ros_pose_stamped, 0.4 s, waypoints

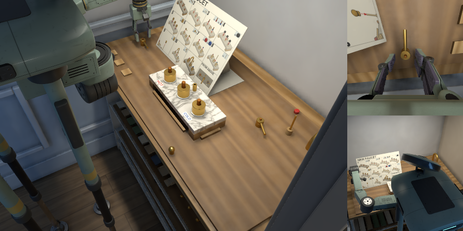R 567 386 67, 0 0 -100, -99 13 0, 48. Base. Camera 80 -755 838, 34 59 -73, 87 -50 0
pose: {position: {x: 0.5672, y: 0.3864, z: 0.0667}, orientation: {x: 0.661, y: -0.750, z: 0.001, w: 0.002}}
gripper: {position: 0.0483}
base: {forward: 0.0000, left: 0.0000, turn_left: 0.000}

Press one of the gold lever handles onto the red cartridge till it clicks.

pose: {position: {x: 0.5674, y: 0.3863, z: 0.0448}, orientation: {x: 0.673, y: -0.740, z: 0.001, w: 0.002}}
base: {forward: 0.0000, left: -0.0002, turn_left: 0.000}
